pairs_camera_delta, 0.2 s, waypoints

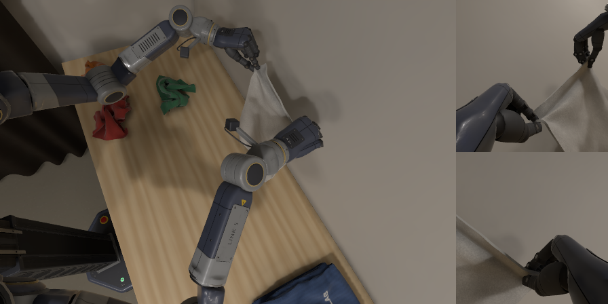R 191 -46 583, 44 0 90, 69 -63 -34, 0, tips 15 37 126, 22 51 126, 3 52 126, -12 47 121, -28 49 109. L 79 -255 675, 63 52 58, -71 7 71, 0, tips 16 -39 126, 16 -54 126, 7 -45 63, -10 -43 56, -22 -42 51. Base. Camera 950, 10 -40 -91

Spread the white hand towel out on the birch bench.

R: position x=-12 y=+11 z=+8 rotation rx=+0.0 ry=-0.1 rz=+0.2 thumb thumb_x=+1 thumb_y=+17 thumb_z=-6 index index_x=-1 index_y=-8 index_z=-3 middle middle_x=+1 middle_y=-4 middle_z=-2 ring ring_x=+0 ring_y=+0 ring_z=+0 little little_x=+0 little_y=+0 little_z=+0 | L: position x=-12 y=+9 z=+11 rotation rx=+0.6 ry=-0.9 rz=-0.1 thumb thumb_x=+0 thumb_y=-16 thumb_z=-5 index index_x=+3 index_y=+16 index_z=-6 | base forward=+0 left=+0 turn_left=+0.0
